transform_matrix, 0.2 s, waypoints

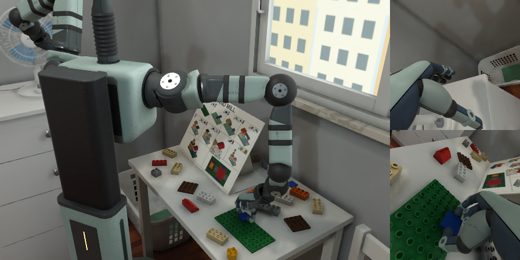R 121 -427 19, -11 7 -99, 56 83 0, 16, tips 13 19 91, 14 58 92, 5 38 53, -8 37 47. L 276 427 405, 0 0 -100, -100 0 0, 81, tips 13 10 103, 18 -89 104, 3 -90 105, -11 -90 102. Base. Camera -792 -671 792, 82 38 -43, 41 -91 -1
right matrix: -0.819 0.563 -0.109 0.121 0.558 0.827 0.073 -0.427 0.131 -0.001 -0.991 0.019; gripper: 0.016; thumb: 0.013 0.019 0.091; index: 0.014 0.058 0.092; middle: 0.005 0.038 0.053; ring: -0.008 0.037 0.047
left matrix: 0.000 -1.000 -0.002 0.276 -1.000 0.000 0.000 0.427 0.000 0.002 -1.000 0.405; gripper: 0.081; thumb: 0.013 0.010 0.103; index: 0.018 -0.089 0.104; middle: 0.003 -0.090 0.105; ring: -0.011 -0.090 0.102
base: 0.000 0.000 0.000

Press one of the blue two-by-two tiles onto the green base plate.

right matrix: -0.829 0.550 -0.104 0.126 0.546 0.835 0.066 -0.427 0.123 -0.002 -0.992 0.015; gripper: 0.001; thumb: 0.013 0.025 0.088; index: 0.015 0.050 0.089
left matrix: 0.000 -1.000 -0.002 0.276 -1.000 0.000 -0.003 0.427 0.003 0.002 -1.000 0.405
